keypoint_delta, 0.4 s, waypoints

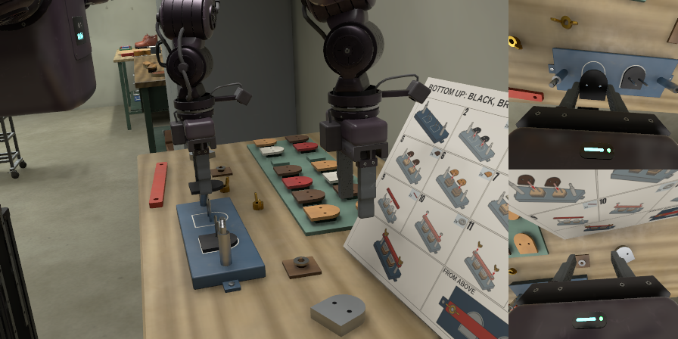R 124 275 672, 0 100 0, 18 0 -98, 66. L -112 302 866, 0 100 0, 22 0 -98, 51. Base. Camera 398, -2 31 95, 100 7 0

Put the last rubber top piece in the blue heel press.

R500500500 L500505500498500510502500491 B500500500
